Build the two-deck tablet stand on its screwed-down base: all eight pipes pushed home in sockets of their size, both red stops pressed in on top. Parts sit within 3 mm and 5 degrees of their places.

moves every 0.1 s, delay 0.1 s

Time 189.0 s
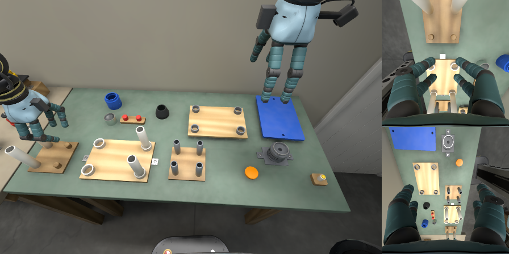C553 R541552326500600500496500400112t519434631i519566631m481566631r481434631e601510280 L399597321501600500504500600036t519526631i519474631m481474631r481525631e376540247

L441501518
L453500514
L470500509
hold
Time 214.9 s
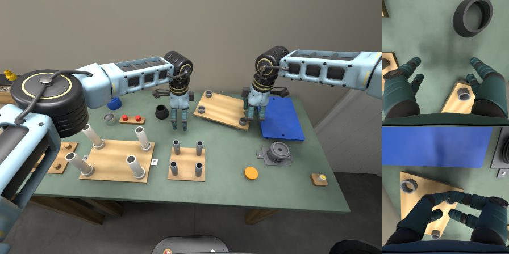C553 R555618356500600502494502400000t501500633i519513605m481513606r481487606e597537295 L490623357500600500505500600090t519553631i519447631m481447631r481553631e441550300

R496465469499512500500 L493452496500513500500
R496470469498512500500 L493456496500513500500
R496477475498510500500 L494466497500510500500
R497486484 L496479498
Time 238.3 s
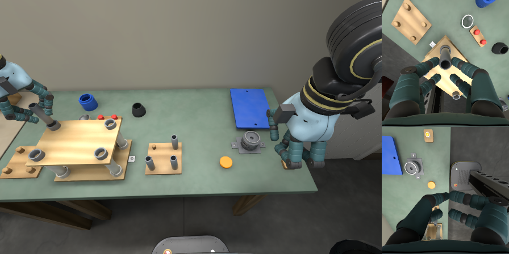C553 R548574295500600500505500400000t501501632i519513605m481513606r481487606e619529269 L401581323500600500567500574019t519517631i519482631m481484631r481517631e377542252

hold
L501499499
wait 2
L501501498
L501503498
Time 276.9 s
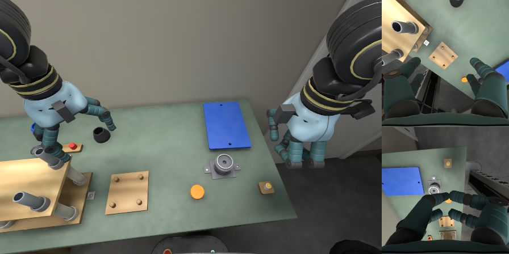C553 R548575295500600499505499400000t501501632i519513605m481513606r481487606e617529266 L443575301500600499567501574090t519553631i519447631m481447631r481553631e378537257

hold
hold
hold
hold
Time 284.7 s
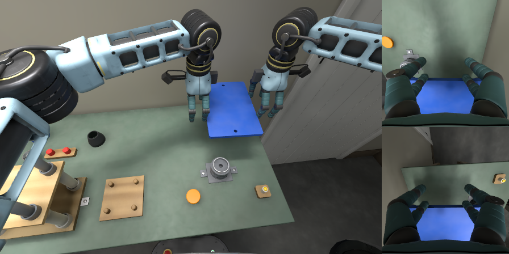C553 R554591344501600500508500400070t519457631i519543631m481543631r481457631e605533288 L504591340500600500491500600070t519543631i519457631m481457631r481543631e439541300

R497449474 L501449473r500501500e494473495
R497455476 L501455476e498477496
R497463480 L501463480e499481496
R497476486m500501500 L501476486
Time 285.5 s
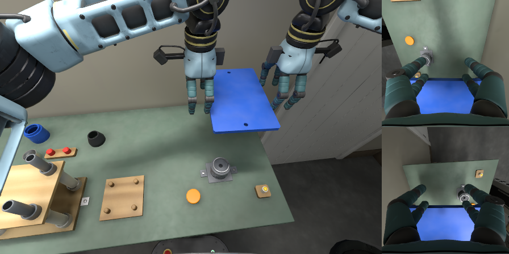C553 R554572335501600500508500400070t519457631i519543631m481543631r481457631e609527282 L505572330500600500491500600070t519543631i519457631m481457631r481543631e436530298

hold
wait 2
B500501502
B500503505
B500505509
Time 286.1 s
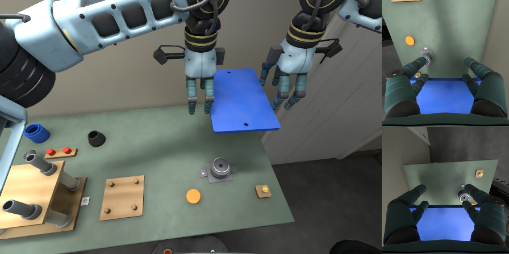C553 R554572334501600500508500400070t519457631i519543631m481543631r481457631e609526282 L505572330499600500491500600070t519543631i519457631m481457631r481543631e436530298

B500506511
B499507513
B499509515
B499510516
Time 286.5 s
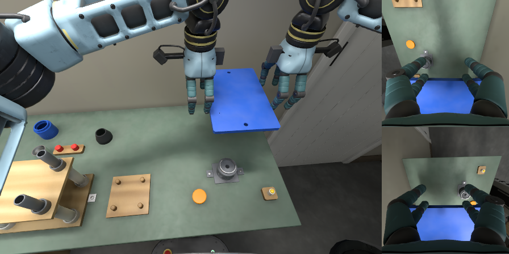C553 R554572334501600500508500400070t519457631i519543631m481543631r481457631e610526281 L504572330499600500491500600070t519543631i519457631m481457631r481543631e437530298

Rm500501501 B500510517
B500509517
Lr500500499 B499509518
Rm500501500 B499509517
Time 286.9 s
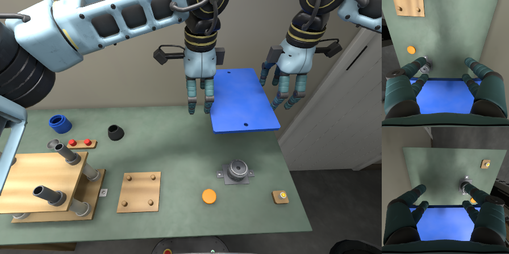C553 R554572334501600500508500400070t519457631i519543631m481543632r481457631e610526281 L505572330500600500491500600070t519543631i519457631m481457631r481543631e437530298

B499509516
B500508514
B500507512
Rm500501499r500500501 Lr500501500 B500506509
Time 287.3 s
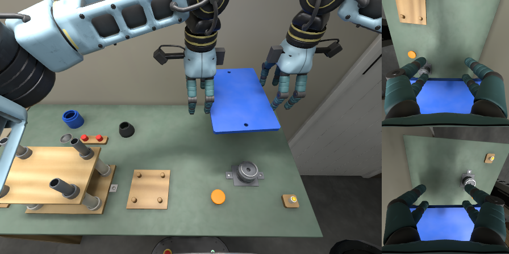C553 R555572334501600500508500400070t519457631i519543631m481543632r481457631e610526282 L505572330500600500491500600070t519543631i519457631m481457631r481543630e437530298

Lr500501501 B500504507
Lm500499500 B500502504
B500502504
Rr500499500 B499507512
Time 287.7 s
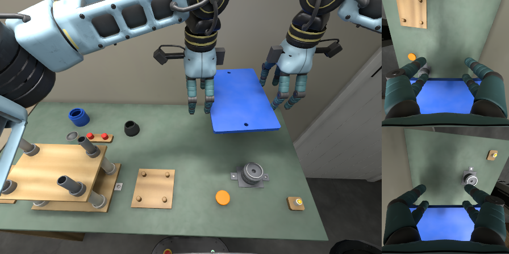C553 R555572334501600500508500400070t519457631i519543631m481543631r481457632e609526282 L505572330500600500491500600070t519543631i519457631m481457631r481543631e437530298

Rr500499499 B499516528
B498525545
B497533558
B496538567
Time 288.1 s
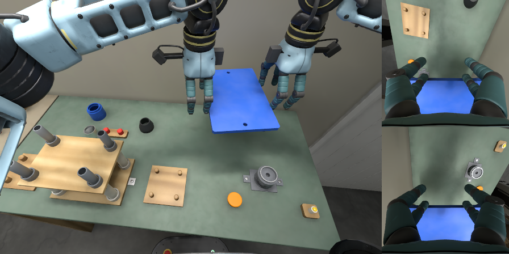C553 R553573334500600500508500400070t519457631i519543631m481543631r481457631e610526280 L504572330499600500491500600070t519543631i519457631m481457631r481543631e437530299

B495540571
B495539569
L504498497 B496535562
B497528550
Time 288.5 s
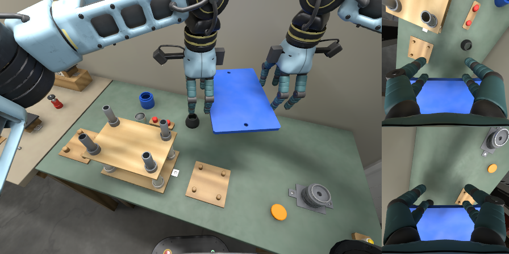C553 R555572334501600500508500400070t519457631i519543631m481543631r481457631e613526279 L505572330500600500491500600070t519543631i519457631m481457631r481543631e441530299

B498519535
B500509517
Lr500500499
hold
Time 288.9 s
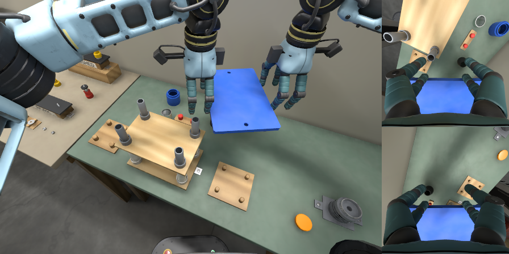C553 R555572334502600500508500400070t519457631i519543631m481543631r481457631e611526282 L505572330500600500491500600070t519543631i519457631m481457631r481543631e438530298

hold
hold
hold
Lr500501500
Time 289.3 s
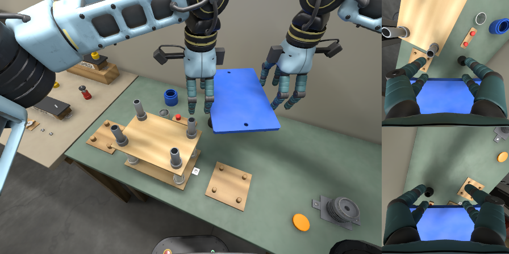C553 R554572334501600500508500400070t519457631i519543631m481543631r481457631e608526282 L504572330499600500491500600070t519543631i519457631m481457631r481543631e436530298

Rm500500501
hold
hold
Lr500501501
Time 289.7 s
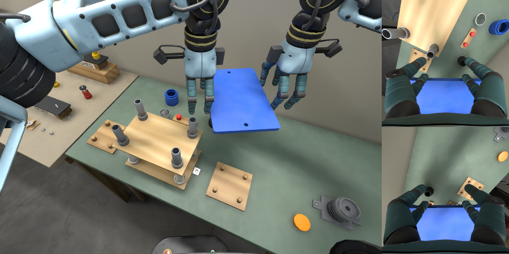C553 R554572334501600500508500400070t519457631i519543631m481543632r481457631e609526282 L505572330499600500491500600070t519543631i519457631m481457631r481543631e436530298

Rm500501500r500499500
hold
Rm500501499
R497498499
R490498500500496501500 L495499493500496500500
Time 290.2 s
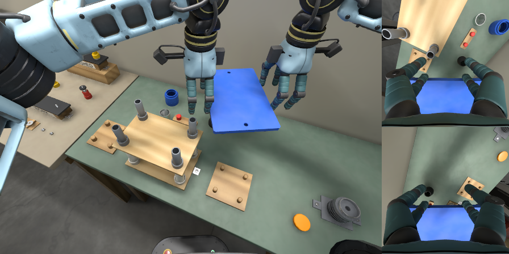C553 R554572334501600500508500400070t519457631i519543631m481543631r481457631e609526282 L505572330499600500491500600070t519543631i519457631m481457631r481543632e436530298

R481499502500491501500 L487499487500491500500
R473499503500487501500 L480499481500487499500
R467499504500484500500 L476498478500484499500r500500499
R465498504501483500500 L475498477500483499500
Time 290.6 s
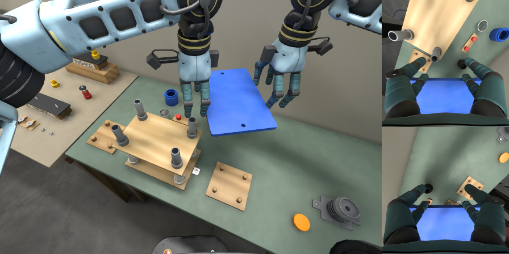C553 R550572335500600499517499401070t519457631i519543631m481543631r481457631e606526284 L501572327499600500483500598070t519543631i519457631m481457631r481543632e432530298

R464498504501482500500 L475498476500483500500
R464499504501482501500 L477499476500483500500
R463499503500482501500 L477499477500483500500r500501500
R462499503500483501500 L477499477500482500500
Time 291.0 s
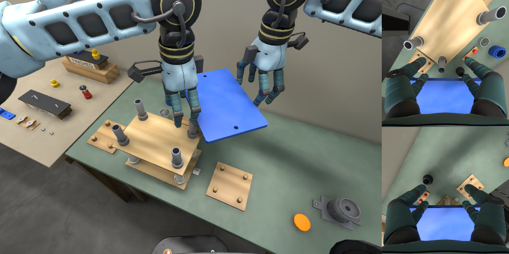C553 R542572337501600500532500405070t519457631i519543631m481543631r481457631e600525289 L494572321500600500467500595070t519543631i519457631m481457631r481543631e423530295

R461498503500483501500 L478498478500482500500
R460499503500482500500 L478498478500482500500
R460499502500482501500 L479498478500483499500
R460499502500482501500 L480499479500483499500m500500499
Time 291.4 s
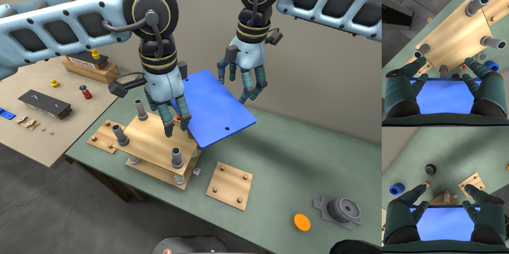C553 R529572339501600500551499414070t519457631i519543631m481543631r481457631e592524294 L486572313499600500448500586070t519543631i519457631m481457631r481543631e415530292

R460499501500482501500r500499499 L481499479500483500500m500500499
R459499500500482501500e467497512 L481499480500482500500m500499500
R459499500500482500500 L482499480500482500500m500499500
R458499499500483501500r500499500 L482498481500482500500
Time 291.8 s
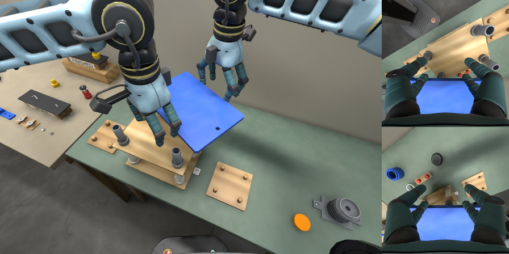C553 R518572340501600500566499425070t519457631i519543631m481543631r481457631e583524299 L480572307500600500434500575070t519543631i519457631m481457631r481543631e408529289

R458499499500483500500 L483498481500482500500
R458499499500482501500 L483498482500482500500
R458499498501482501500 L484499483500483500500
R457499497501482501500 L484499484500483500500m500500501
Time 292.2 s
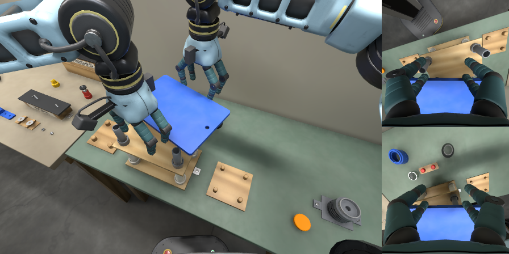C553 R506572341501600500579499438070t519457631i519543631m481543631r481457631e572524302 L475572301500600500421500561070t519543631i519457631m481457631r481543631e402529285

R457499497500483501500 L485499484500483500500
R458499496500483501500 L486499485500483499500
R460499495500484501500r500500501 L487499486500484499500
R470499495500487501500 L490499490500487500500m500499500
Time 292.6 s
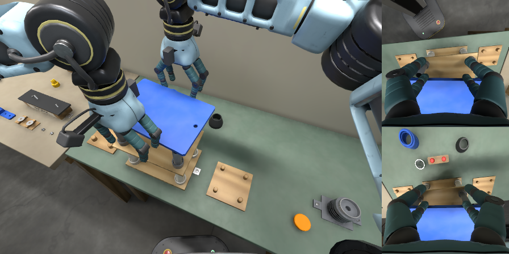C553 R493572341501600500589499454070t519457631i519543631m481543631r481457631e561524303 L470572296500600500411500546070t519543631i519457631m481457632r481544631e397529280

R481499495
hold
Lr500499500
Rm500501501 Lm500499499
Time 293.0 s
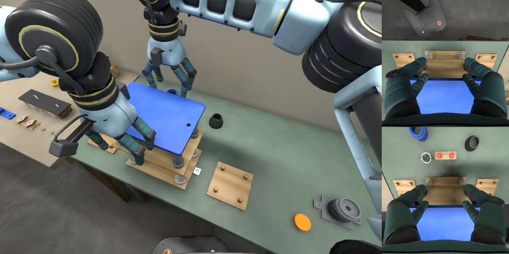C553 R487572340500600500592500461070t519457631i519543631m481543631r481457632e554525303 L468572294500600499408500538070t519543631i519457631m481457632r481543631e395529278

R500499497500500500500
hold
Rr500499499
hold
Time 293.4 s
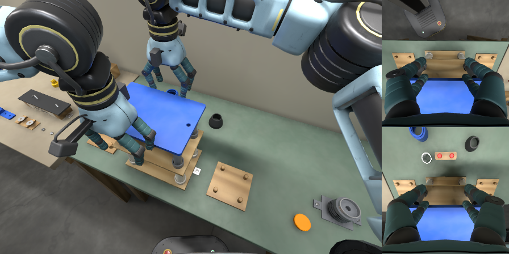C553 R487573340500600500592500461070t519457631i519543631m481544632r481457632e554525303 L468572294500600499408500538070t519543631i519457631m481457631r481543631e395529278

Rm500500499
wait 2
R501505498 L502505502
R501511500 L502511504r500501500
R502515500 L502515505501501500500
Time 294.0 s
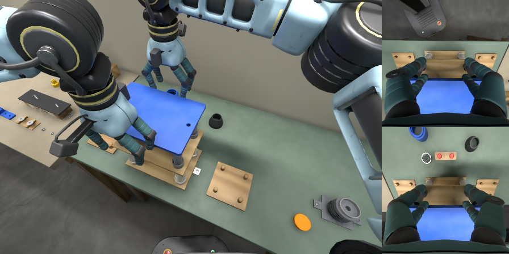C553 R487573341501600501592500461070t519457631i519543631m481543631r481457631e554525303 L468573294500600499407500538070t519543631i519457631m481457631r481543631e395530278

R501516500r500499500 L502516504
R501515499 L502515503
R500514497 L502514501
R500513496r500499500 L502513500
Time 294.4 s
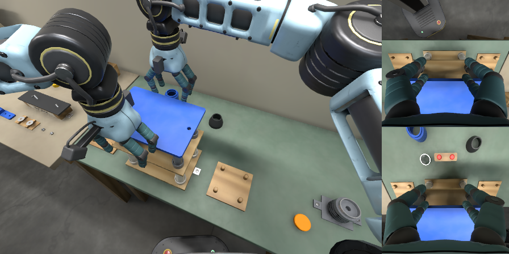C553 R487578341501600500592500461070t519457631i519543631m481543631r481457631e554527303 L468578295499600499408500539070t519543631i519457631m481457631r481543631e395532278

R500515497 L501514501m500500501
R500511498m500499500 L501510502
L501506503500500499500r500500501
hold
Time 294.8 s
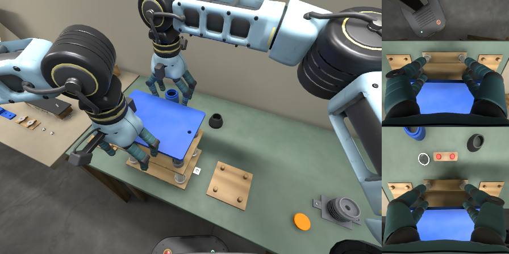C553 R487582342500600500592500461070t519457631i519543631m481544631r481457631e554529305 L468582295499600500408500539070t519543631i519457631m481455631r481542631e395533279

R500500498 Lm500502500
Lm500503500r500501500
Rr500499501
Lm500503500r500502500
Rm500499501 Lm500503500
Lr500502499
Lm500503500
Rm500498500r500500499 Lm500504500
hold
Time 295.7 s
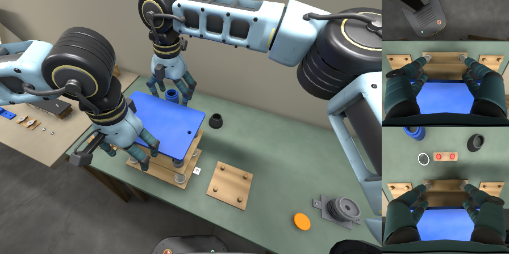C553 R487582342501600500592500461070t519457631i519543631m481543631r481457631e554530305 L468582296500600499408501539070t519543631i519457631m481456631r481543631e394534279

hold
R501500501 L500499500
R502499503 L499499498
R503499506 L498499495
R505500508500502500500t500506500i500495500m500494500r500506500 L498498493t500494500i500506500m500507500r500494500
R507503510500508500500t500512500i500489500m500488500r500512500 L498489493500506501500t500488500i500512500m500512500r500488500
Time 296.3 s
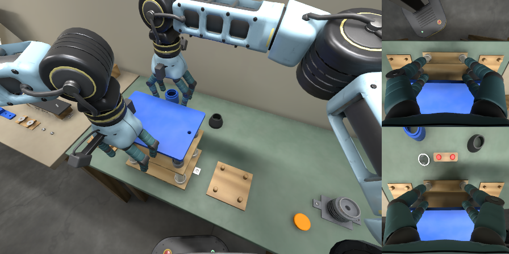C553 R488582342500600500592500461070t519457631i519543631m481542631r481457631e554530305 L468582295500600500408501539070t519543631i519457631m481458631r481543631e394534278

R509506511500516500500t500512500i500489500m500488500r500512500 L499478495500512501500t500488500i500512500m500512500r500487500
R510508512501521501500t500512500i500488500m500488500r500512500 L499468499500518500500t500488500i500512500m500512500r500488500
R510510512501524500500t500511500i500488500m500488500r500512500 L499464502500522500500t500489500i500512500m500511500r500488500e502487498
R510512512501525500500t500502500i500497500m500497500r500503500 L498465506500524500500t500498500i500504500m500504500r500496500
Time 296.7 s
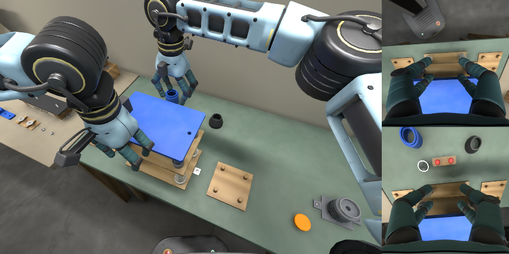C553 R490584346500600500587500450047t519469631i519533631m481531631r481468631e554531305 L467577293500600500412500547046t519531631i519468631m481470631r481532631e393532277

R509513512500526500500t500505499i500491498m500491498r500508499 L496468509500525500500t500494499i500509498m500510498r500491498
R508513511500526500500t500501500i500498500m500498500r500501500 L495472513500525500500t500499500i500502500m500502500r500499500
R508514510500526501500t500506499i500492498m500493498r500507498 L493476516500525500500t500494499i500507498m500507498r500493499
R508515509500526500500t500502500i500498500m500499500r500503500 L492480519500525501500t500498501i500501501m500499501r500499501
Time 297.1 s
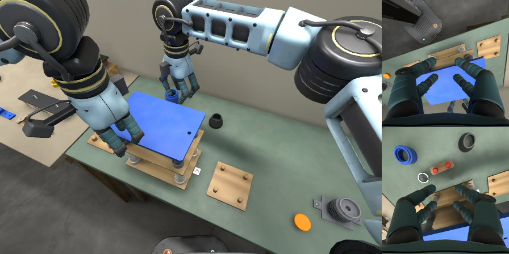C553 R492588350500600500570500429032t519476631i519524631m481523631r481475631e554532305 L466567296500600500427501568031t519524631i519477630m481479631r481523630e394529277

R508516509500526500500t500503499i500495499m500495499r500506499 L490485522501525500500t500497499i500504499m500505499r500496499
R507517508500526500500t500500501i500500501m500501501r500500501 L489489526501525500500t500501501i500498501m500499501r500501501e501498500
R506518507501526500500t500502500i500496500m500496500r500503500 L487494529501525500500t500501500i500499500m500498500e500496498
R505519506501526500500t500499501i500501501m500503501r500498501 L485498532501525501500i500499501r500501501e500499500
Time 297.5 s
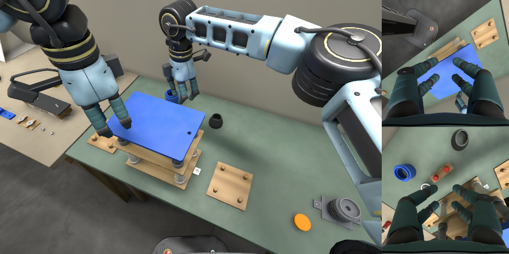C553 R494593353500600500548500412026t519479630i519521630m481519630r481480630e554535305 L462562303501600499448501585025t519521631i519479630m481481630r481521630e394529277

R505519505500526500500 L484502535501525501500e501502502
R505519505500525501500 L483505538501525500500
R505521504500525501500 L483507540501525500500
R504522503500525500500i500501500 L482508540501525500500
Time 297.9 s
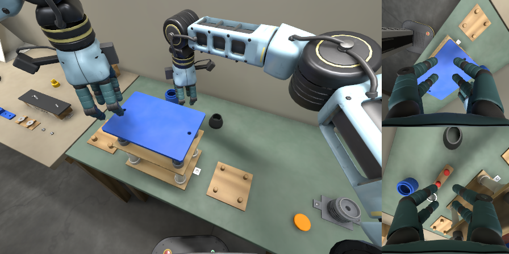C553 R495599355500600500522500402026t519478631i519521631m481521631r481478631e554538306 L457562314500600499472501596028t519522631i519478631m481478631r481522631e394529277

R503522503500526500500 L482509540501525501500
R503523501500526500500 L482509540501525501500
R503524501501526500500 L482509540501525501500
R502524500501526500500 L482509540501525500500
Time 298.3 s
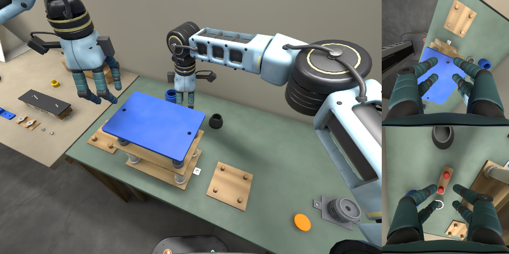C553 R496606356500600500494500400027t519478631i519522631m481522631r481478631e553541306 L451565326501600499499501600028t519522631i519478631m481478631r481522631e396532279

R502525500500525500500 L482509540501525500500
R501526499500519501500 L484508537501523500500
R501525499500512501500 L486507533502520501500
R501519498 L490505522502514501500
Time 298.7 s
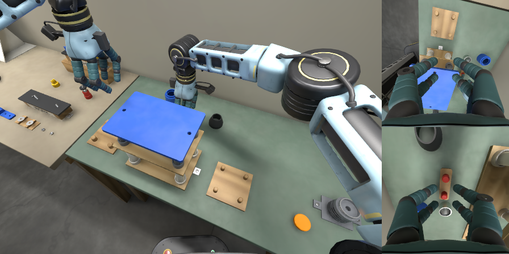C553 R497614357500600500468500405028t519478631i519522631m481522631r481478631e553544306 L446567339501600499525501597028t519522631i519478631m481478631r481522631e398534282

R501510498500503500500
hold
L501500500
hold
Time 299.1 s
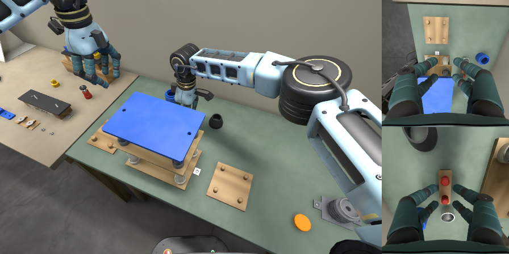C553 R497619357499600500463500407028t519478631i519522631m481522631r481478631e552547306 L443569344500600500537500593028t519522631i519478631m481478631r481522631e400534284

L502499500500500500500
hold
L501499499
hold
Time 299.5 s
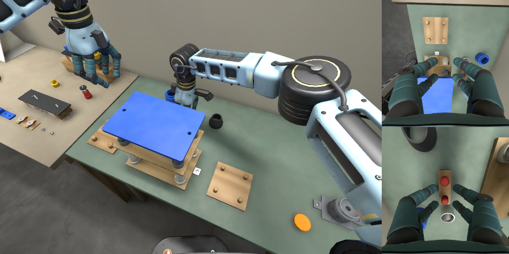C553 R496619357500600500463500407028t519478631i519522631m481522631r481478631e552547306 L443569345500600500537500593028t519522631i519478631m481478631r481522631e400534284

hold
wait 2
R503499498 L503499499
L504499499
hold
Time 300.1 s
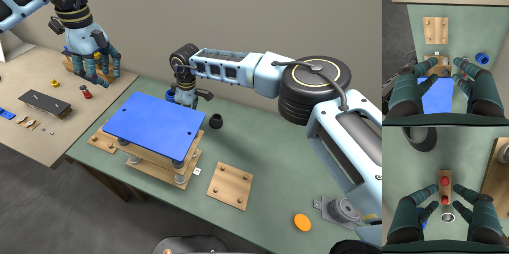C553 R497619357500600500463500407028t519478631i519522631m481522631r481478631e552547306 L443569345500600500537500593028t519522631i519478631m481478631r481522631e400534284

hold
hold
hold
R501508499
R501516500
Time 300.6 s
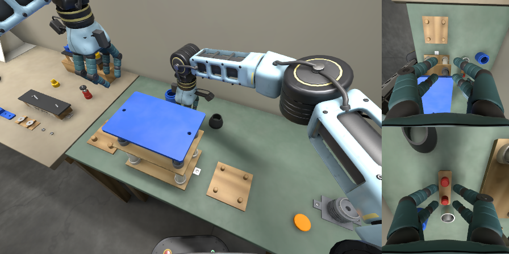C553 R497619357500600500463500407028t519478631i519522631m481522631r481478631e553547306 L443569345500600500537500593028t519522631i519478631m481478631r481522631e401534284

R502523500
R502523500
R502517499
R501509499
